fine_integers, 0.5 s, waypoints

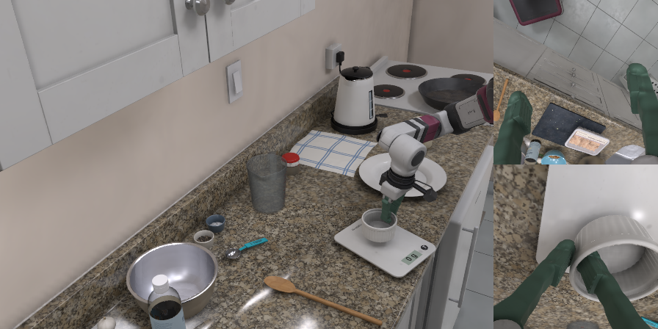R 252 -354 988, 8 -15 -98, 87 50 -1, 5. L 270 288 1355, 0 0 -100, 0 100 0, 100. Camera 798 645 1803, -15 -85 -50, -98 20 -6
25177,-35395,98766,14976,25879,-1377,491,27008,28761,135479,0,31390,-47,10000

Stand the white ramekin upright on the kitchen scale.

25100,-35410,96953,14979,25850,-1343,0,26975,28775,135475,-3,31389,-51,10000
